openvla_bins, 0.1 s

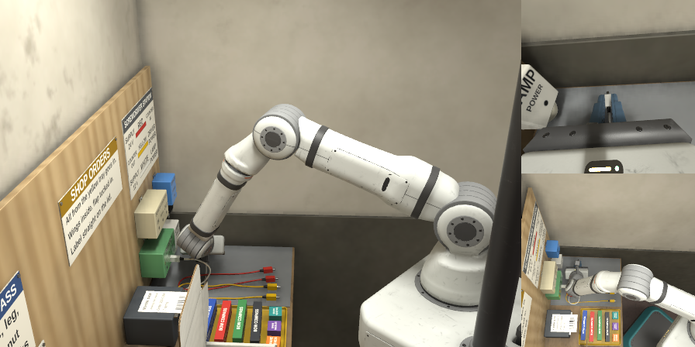R -146 208 1594, 5 21 98, 100 -1 -5, 11. Camera 856, -1 -91 -41

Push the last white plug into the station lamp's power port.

128 120 123 126 126 126 0
